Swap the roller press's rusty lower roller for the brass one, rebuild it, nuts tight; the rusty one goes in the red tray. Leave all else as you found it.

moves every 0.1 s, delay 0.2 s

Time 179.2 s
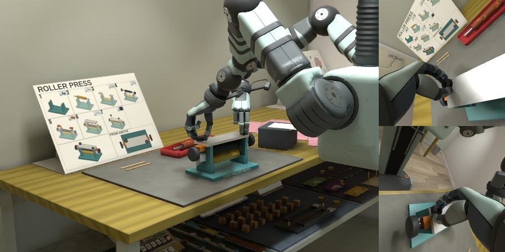C512 R541591646500600500478500402021t512522604i520555605m506556605r491534556e606508658 L507590627500600499585500447019t513476604i520444605m505445604r492466554e530498561

R500499499500556500500t502512496r500500498 L501500499501556499500r500500498
R500499499500556500500t502513496i499493498m500492497r500500498e515486491 L501500499501556499500r500500498
R501500500500555500500t502515496i499492498m500491497r500500498 L501500500500556500500t500489497r500500498
R501500500500554500500t502516495r500500498 L501499500500555500500t500490497r500500498
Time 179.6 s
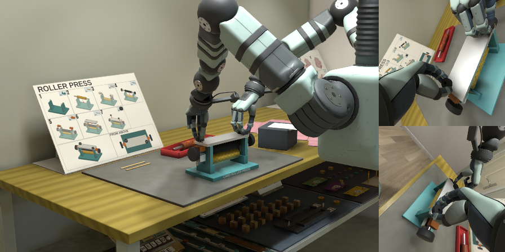C512 R541591646500600500414500449018t512524604i520554605m505555605r491534552e620502658 L507590627500600500522500402019t513475604i520444605m505444605r492466551e515502544

R501500500501554500500r500501498e476485471 L501499499501554500500t501488496i499508498m500505498r500499498
R501501500501554500500i499492497m500490496r500501498e467497478 L501499499501555500500t501486496m500506498
R501500500500555500500e458502475 L501499500500555500500t501485496i499509498
R501500500500556500500r500501498 L502499500499555500500r500499499
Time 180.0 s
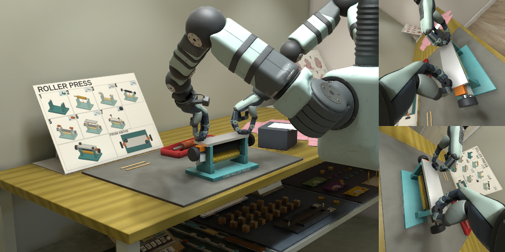C512 R541591645500600500404500527017t513525604i520554606m505556605r491534550e617495649 L506590627500600500444500417018t512475604i520444605m505444605r492466549e510510546

R501500500500555500500 L502499499500554500500t500485495
R502500500500549500500t502513496i499493498m499491497 L502499499500548500500
R502500499500539500500t502511497i499494499m499492497r500501499 L502499499499537500500t500487496i499508498r499499499
R502500499500521500500t502513496m499491497 L502499499499520500500t501491497i499507498m500504498
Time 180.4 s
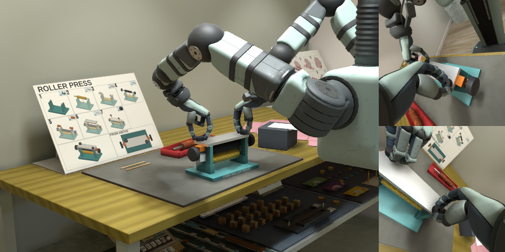C512 R541591645500600500453500588017t513525604i520553605m506555605r491535548e599495634 L506590628500600501401500485018t512475604i520444605m505445605r492465547e512520564

Rt502515495i498492497
Ri498492497
Rm500490496 Li500506498m500504499
hold
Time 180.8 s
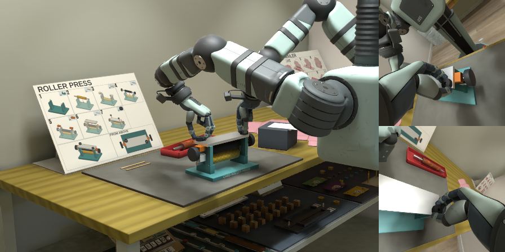C512 R541591646500600500487500599017t513525604i520554605m505555605r491536547e592498627 L506590628500600500402500520019t512476604i520444605m505444605r491464546e514525571

Rt501513496i499492498m500491497 Li500505499m500503499
Rt500506499i499496500m499496499 Lt500496499i499502499m500502499
Rt499500500i500501500m499500500 Lt500501500i499500500m500500499
R502500499500488500500t500499500m500501500e507499511 L501498499500488500500i499500500m500499500
R502499499500471500500 L501498499500472500500t500501500i500499500
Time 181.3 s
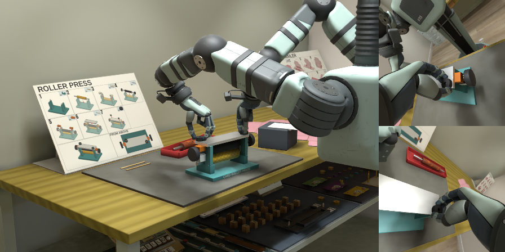C512 R541591645500600500487500599018t514525604i520554606m506556605r491536547e592498627 L506590628500600500402500520019t512476604i520444605m505444605r491464546e514525571

R502498500500457500500t500499500i500501500m500501500 L502497499500458501500i500499500m500499500
R502497500500448501500t500498500i500501500m500502500 L502497499500449501500t500502500i500498500m500499500
R502497500499446501500t500496500i500503500m500504500 L502498499500446500500t500503500i500497500m500497500
R501499500500447500500t500497499m500504499e543503538 L502499500501447500500e494482460
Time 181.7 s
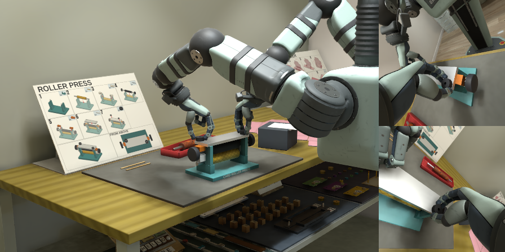C512 R541591645501600500452500588022t514523604i520557606m505557606r491536547e599495634 L506590627500600500402500482023t511477604i520443605m505442605r491464546e512519563

R501499501500447500500t500498500m500502500r500499501e536506530 L501499500500448501500t501502500r500501502
R500498500500446501500t499499501r500499504 L501499499500448501500t501502500m500501500r501502505
R501498500500447501500t499499501i499501500m500499500r500499504 L501499500500448501500m500501500r501502506
R501499502501446500500r500499505 L501500500500446501500m500500501r500501505
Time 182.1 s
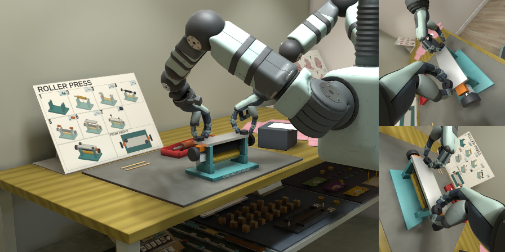C512 R541590645501600500404501527028t514520604i520560606m505562605r491536547e617496650 L507589627500600499444500417028t511480604i520440605m505439605r491464547e510510546

R500499502501444500500r500499504 L501500500500444501500m500499500r500501504e517484509
R500499500500444501500r500499504 L501499500501444501500
R500500499500444500500 L500499500501445501500r500500502
R501501499500444500500 L500499500500444501500
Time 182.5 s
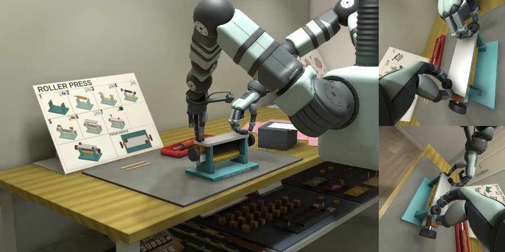C512 R541590646500600500414500449030t513518605i520560606m505561605r491535553e621503661 L507589627500600499521499402029t512481604i520440605m505440605r491466554e515502543

R501501499500448500500t500504500i500495500m500496500r500500501 L500500500500448501500t500497500i500503500m500503500
R501501499500454500500t500506500i500494500m500495500 L501500501500453501500t500496500i500505500m500504500
R501501498500467500500i500494500m500495500 L501501500501466500500m500504500
R501500498500485499500t500502499i500498499m500499499 L501500499501485500500t500497500i500504500m500504500
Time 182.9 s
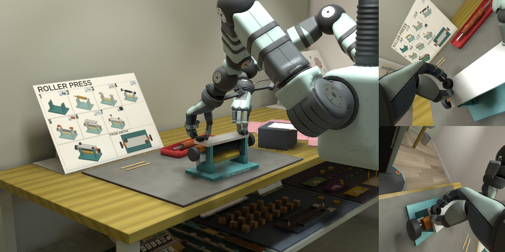C512 R541590646499600500478500402028t513519605i520559606m505560605r491534555e607509659 L507589627500600500585500447028t512481604i520440605m505440605r492466555e530498561

R501500498501506499500t500506498i500496499m500498499r500500499 L501499498500505500500t500501500i500501500m500499500
R501499499501525500500t501513496i499493498m500495498r500500497 L501500498499525500500t501495499i500503499m500502499r500500499
R502498499500540501500t501516495i499492498m500493498 L501500498500540500500t501489497i499506498m500505498r500500497
R501499498500550500500r500500498e539493516 L501500498500550499500t501492498i499505499m500504499
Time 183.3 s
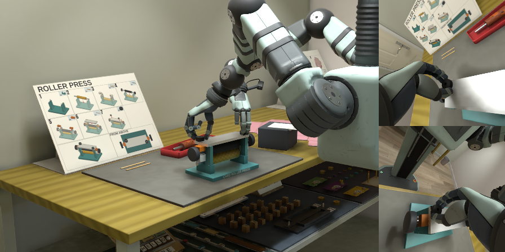C512 R541591646500600500503500400021t513523604i520556605m505557605r491534555e601511656 L507590628500600500596500471022t512478604i520444606m505443605r492466555e535499567

R501499498500555500500t502515495i499491497m500492497r500500498 L501500498500555499500t500492498i499505499
R501499498500555500500t502514496i499492498r500500498 L501500498500556499500t500491498i499507499m500505499r500500498e460517459
R501499498500555500500t503515495r500500498 L501500499501556499500i499507498r500500498
R501499499500556500500i498492498r500500498 L501500499501556499500t501490497i499508498m500506498r500500498
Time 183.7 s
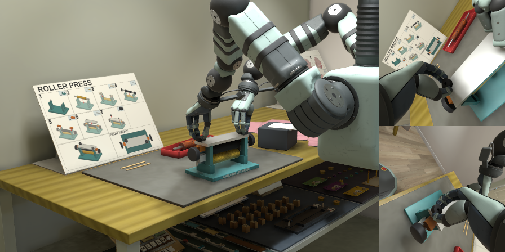C512 R541591646500600500438500421018t512525604i520555605m505556605r491534552e616507661 L507590627500600499555500417019t513476604i520444605m505444605r492466553e522499550

R501499499500555501500t504516495r500501498 L501500499500556500500t501488496r500500498
R501500498500554501500r500501498 L501500499500555500500t501489497i499506498r500500498
R501500499500553500500e471482467 L501499499501554500500t501487496i499507498m500506498r500499498
R500500499500552499500 L501499499501552500500r500499498
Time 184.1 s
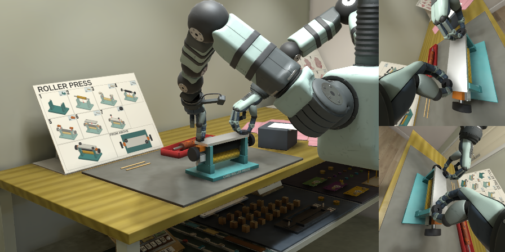C512 R541591646500600500400500491018t512525604i520555605m506556605r491534549e622500658 L507590627500600500477500403018t513476604i520445605m505444605r492466550e511507543

R500500499500552500500m499492497r500501498 L501499499500551500500
R500500499500553500500 L501499499499552500500r500499499
R500500499500553500500t502510497i499494498m500495498r500500499 L501499500499552500500t500491498i499505499m500504499
R500500499500549500500t500502500i500499500m501499500r500499501 L501499500500548499500t500498500i500501500m500501500
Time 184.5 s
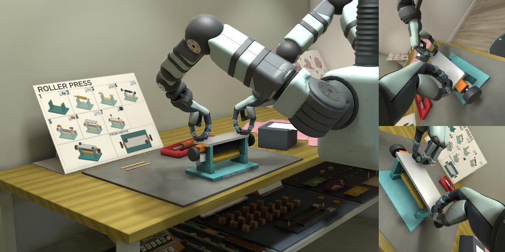C512 R541591646500600500423500564018t513525604i520555606m505556605r491535548e608493640 L507590627499600501415500448018t513476604i520445605m505445605r492465548e510514554

R501500499500533500500t500499500i500501500m501501500 L501499499500532499500t500501500i500499500m500499500r500501501
R501500499500501500500e498503503 L501498499499500500500
R501499499500471500500t501500500i500501500m500501500 L502498499499470501500t499501500
R502497499500453500500t501499500i500501500m500501500 L502497498500453501500t500501500i500499500m500499500
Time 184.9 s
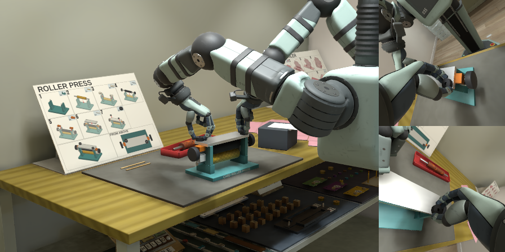C512 R541591646500600500479500598020t512523604i520556606m506557605r491535548e594495625 L507590628500600501401500512020t513476604i521444606m505443605r492465548e514524569

R503497499500447501500t500497500i500504500m500504500 L502497498500447501500t500503500i500498500m500497500
R502498500500446501500t500496500 L502498499500447500500t500503500e492480459
R501500501500446500500t500498500e537505537 L502499500500447500500i500498500r500500501
R501500501500448500500t500499500i500502500r500500502e529507528 L501500500500448501500r500501504
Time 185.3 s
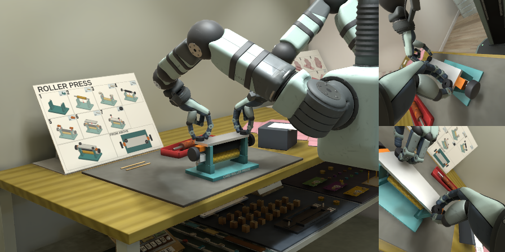C512 R541590645500600500428500570024t513522604i520558606m506559605r491535548e606492637 L507589627500600500411500454024t513478604i521442606m505442605r492465548e511515556

R500497500500447501500t500499500i500501500m500499500r500499505 L500499499500448501500t500501500i499499500r500501505
R501498500500446501500 L501499499500447501500t500501500r500500505
R501499501500444501500r500499505 L501499501500445501500r500500503
R501500501501444500500 L501499501500445501500
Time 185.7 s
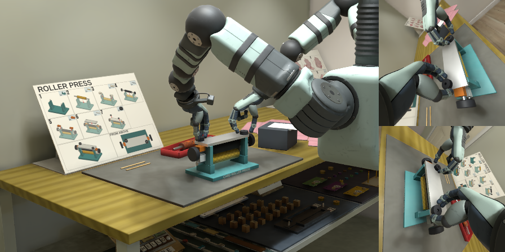C512 R541590645500600500400500498029t513519604i520561606m506561605r491534550e620496653 L507589627500600499470499405028t512481604i520440606m505440605r492466552e511507542

R500500500501445500500m499500500 L500499500501445501500r500500501
R500500499500445500500 L500500500501445501500
R501501499500446500500t500501500i500497499m500499500r500500501 L500500500500446501500t500499500i500503499m500501500e535497548
R501502499500450500500t500504500i500494500m500496500 L500500501500450501500t500496500i500506499m500505500
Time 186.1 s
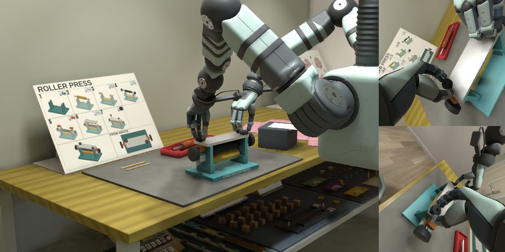C512 R541590646500600500434500425029t513519604i520561606m506560605r491533555e616504659 L507589627500600499550499413029t512481604i520440606m505440605r492466555e520499548

R501501499500459500500 L501500500501458501500i500505500
R501500498500476500500t500504500i500496500m500496500 L501500499501475500500i500504500m500505500
R501500498501495499500t500501500i500498499m500499500 L501500498500494500500t500501500i500499500m501500500
R502499498501516499500t500503499i499496499m500499499r500500499 L501500498499515500500t501496499i500501499m500502499
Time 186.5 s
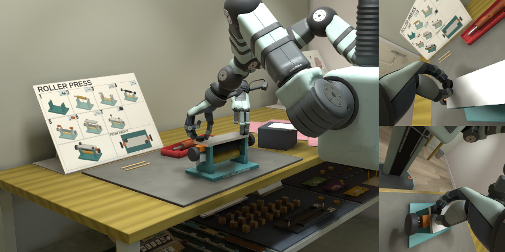C512 R541591646499600499501499400023t513522604i520557606m505557605r491533556e601510656 L507590628500600500595500467022t512479604i520444605m505443605r492466555e534499566

R502499499500533500500t500509498i499494499m500496499r500500498 L501500498500533499500t501491498i499503499m500504498r500500498
R501499499500546500500t502516496i499491498m500494498r500500497 L501500498500546499500t501489497i499505499m500505498
R501499498500553500500t503515496m500493498 L501500498500553499500t500491498r500500497
R501499498500554500500t503516495i499490497m500492497r500500498e535488506 L501500498500554499500t499490498i500507499m500506499
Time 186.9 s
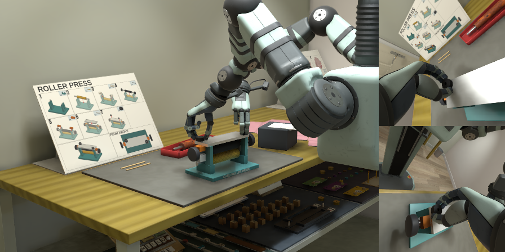C512 R541591646500600500484500401020t512523604i520555605m505556605r491533555e604509657 L507590628500600500588500452020t513477604i520444605m505445605r492466555e531498562

R501499498500555500500r500500498 L501500498501555499500t499489497i499508498m500507498r500500498
R501499498500555501500t504516495r500500498 L501500499501556499500t500488497r500500498
R501499498500555501500r500500498 L501500499501556500500t501487496m499508497r500500498
R501500498500554500500 L500500499500555500500r500500498
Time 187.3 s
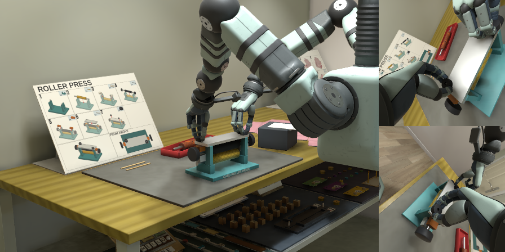C512 R541591646500600500417500444018t511524604i521554605m506555604r491533552e619503659 L507590627500600500528500404019t513476604i520445605m505445605r492466552e516502544

R501500498500554500500t505516495r500501498e478483470 L500500499500554500500t501486496r500499498
R501500498500554500500e470493476 L500500499500554500500
R500501498500554500500e461502478 L500499499500555500500
R500500498500555500500r500501498 L501499500500556499500r500499498
